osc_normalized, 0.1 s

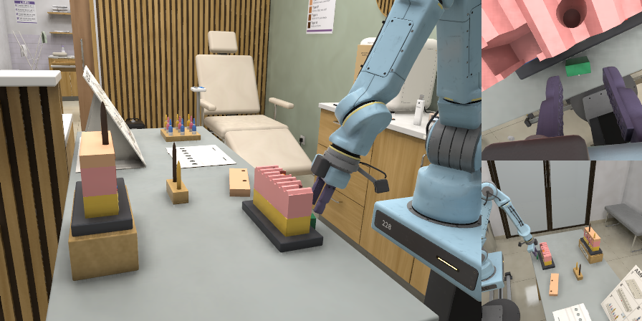R 439 31 58, 33 -8 -94, -25 -97 0, 36. Camera 832 620 360, -34 -89 -30, -94 35 3

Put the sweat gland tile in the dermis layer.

[0.002, -0.001, -0.020, -0.003, -0.006, 0.000, 0.00]
